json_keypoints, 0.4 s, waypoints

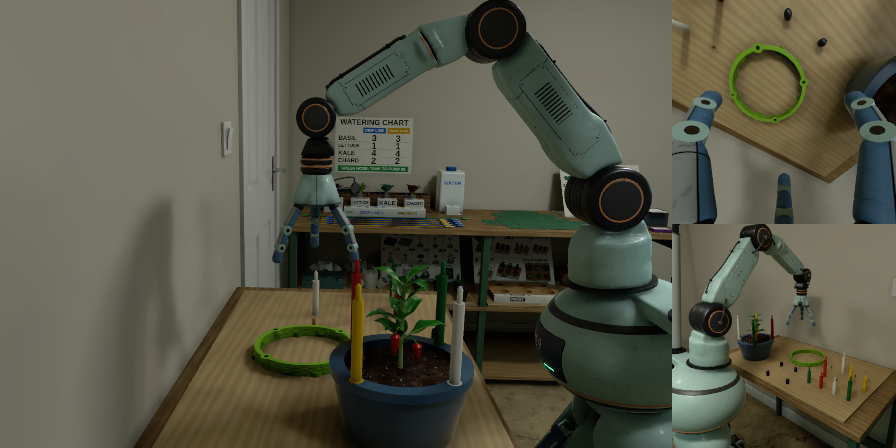R 520 15 1001, 0 0 -100, -9 100 0, 142, tips 0 -82 147, 70 41 147, -71 41 147. Base. Camera 458 1079 1257, 2 -98 -19, -100 -3 2
{"arm": {"points": [520.8, 14.4, 1120.9, 527.5, -65.8, 1000.5, 513.1, 95.7, 1001.3], "thumb": [0.0, -82.1, 146.6], "index": [69.9, 40.6, 146.7], "middle": [-71.0, 41.3, 147.1]}, "base": [0.0, 0.0, 0.000]}

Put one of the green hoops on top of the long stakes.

{"arm": {"points": [535.6, -14.5, 1046.0, 518.1, -93.3, 925.8, 552.9, 65.0, 926.3], "thumb": [0.0, -82.3, 146.5], "index": [70.3, 41.2, 146.3], "middle": [-71.2, 41.4, 147.1]}, "base": [0.0, -0.1, 0.000]}
